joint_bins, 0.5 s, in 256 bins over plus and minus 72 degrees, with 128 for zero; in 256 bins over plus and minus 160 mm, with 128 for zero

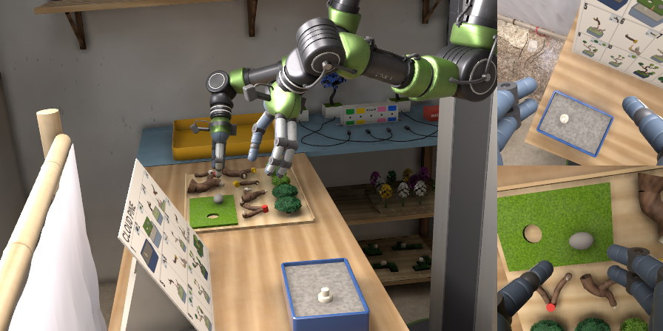R joints 37 10 66 41 -84 65, 475 -425 127, 12 -4 -99, -38 -93 -1, 53, tips 0 -36 146, 12 35 147, -12 35 147. L joints 1 11 101 39 -92 86, 608 160 352, 39 2 -92, -4 -100 -4, 85, tips 0 52 146, 12 -50 147, -12 -50 147. Torso joints 826. Base. Camera 1070 1118 734, -38 -86 -34, -90 43 -6

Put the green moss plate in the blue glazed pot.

128 127 130 128 127 129 107 128 128 128 128 128 128 128 128 128 128 128 129 128 127 129 172 128 128 128 128 128 128 128 128 128 99 128 128 128
